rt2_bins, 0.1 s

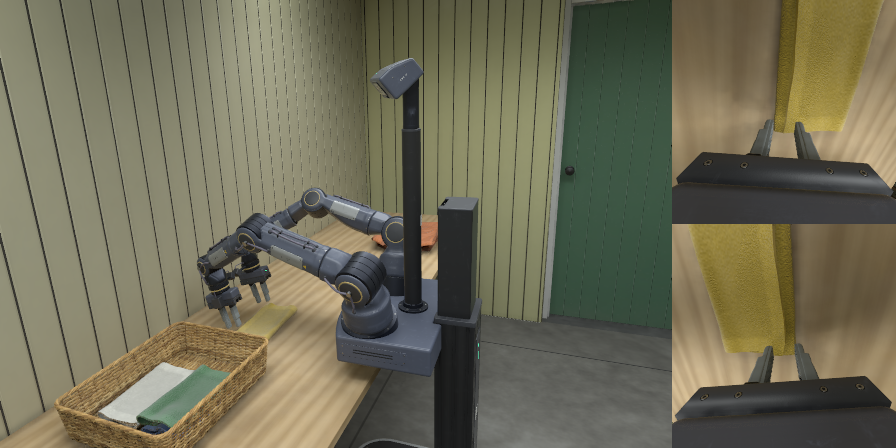R 584 -125 848, -27 -1 -96, 96 4 -27, 30. L 580 78 846, -28 -1 -96, -96 -4 28, 30. Base. Camera -350 1312 1612, 38 -88 -28, -92 -38 -5

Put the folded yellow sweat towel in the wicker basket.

0 127 128 134 128 120 128 171 126 127 135 128 121 128 172 128 128 128
